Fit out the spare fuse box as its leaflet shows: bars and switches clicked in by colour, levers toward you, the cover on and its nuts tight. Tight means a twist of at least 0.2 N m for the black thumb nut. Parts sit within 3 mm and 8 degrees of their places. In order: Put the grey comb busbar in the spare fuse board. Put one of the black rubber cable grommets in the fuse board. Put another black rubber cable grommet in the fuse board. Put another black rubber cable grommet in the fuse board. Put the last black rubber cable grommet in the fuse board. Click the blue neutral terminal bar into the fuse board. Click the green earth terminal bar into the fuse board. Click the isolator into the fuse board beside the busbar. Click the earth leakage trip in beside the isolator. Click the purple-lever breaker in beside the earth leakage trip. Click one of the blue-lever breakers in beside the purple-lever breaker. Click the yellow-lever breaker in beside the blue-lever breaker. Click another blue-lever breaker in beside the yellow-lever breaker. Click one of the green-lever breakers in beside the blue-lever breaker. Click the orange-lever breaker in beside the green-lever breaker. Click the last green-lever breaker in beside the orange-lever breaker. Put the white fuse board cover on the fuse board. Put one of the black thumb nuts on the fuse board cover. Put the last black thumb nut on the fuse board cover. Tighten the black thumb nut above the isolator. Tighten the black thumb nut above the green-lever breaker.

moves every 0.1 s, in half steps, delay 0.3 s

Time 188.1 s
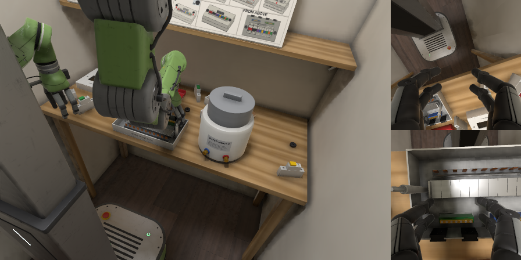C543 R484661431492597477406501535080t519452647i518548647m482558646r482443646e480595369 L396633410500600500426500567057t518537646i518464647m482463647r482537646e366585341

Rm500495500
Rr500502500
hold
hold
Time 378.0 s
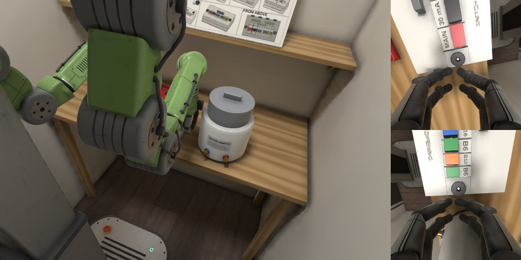C543 R506645413499600500518500598005t518486647i518507644m482514647r482486647e486597342 L429645439501600500463500407008t519510645i518486647m482486647r482515647e394604372

R483498480502498500500 L520500511498496500500
R496500468500548502500 L510498525498548498500
R499500464500580502500 L508498531500582498500
R499500464500594502500 L508500531500594498500
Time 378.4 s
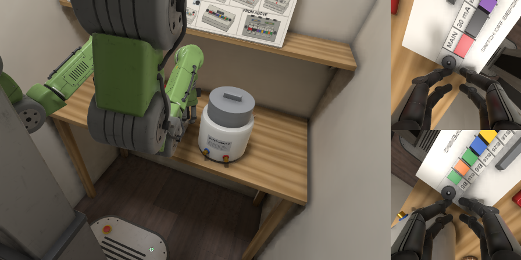C543 R502645420501600500464500593011t517486647i518514647m482514647r482486647e486595345 L431645432499600501516501401011t519514647i518486646m482486647r482515647e393604370

R495500464500596500500t502503499 L512498529500594500500i500504499
R487500467500596500500t502503499 L516498526500594500500i500504499
R480500471500594500500 L521498521500594500500i500504499
R476500475500592500500t501502499i500495498 L529498518500596500500t500497499
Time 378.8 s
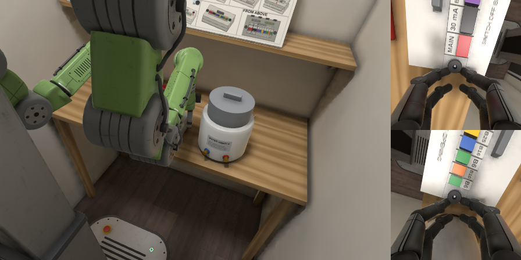C543 R502645414500600500517500599015t518484647i518516647m482514647r482486647e485598339 L433645438500600500463500407016t519515647i518484647m482486647r482515647e396603375

R480502474498570502500 L527498518500574500500t500495498
R489502467498530502500t499499500i500489497 L516498526500532498500
R511502476498480502500i500487496 L493498521502480498500t500490497i500499500
R536500499500430500500i500486496e503488508 L464498503502432500500t500490497
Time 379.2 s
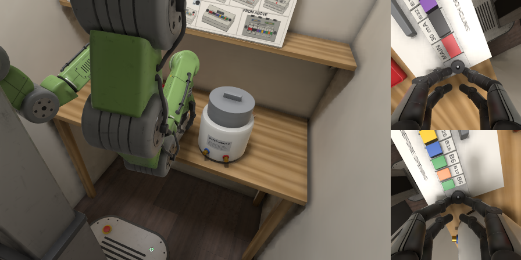C543 R498645409501600501574499568019t519487646i518522649m482514647r482486647e484600334 L437645442499600500414499448017t519520648i518487647m482486647r482515647e399602379

R547498530500398500500i500490497e509482537 L448498475502402500500t500493498
R538498553500386500500i500500501e516482558 L451498450500388500500t500499500
R515498567500384498500i500504502e517486564 L473500435500384500500t500503501
R489498566502384500500e510484559 L499500434500384500500
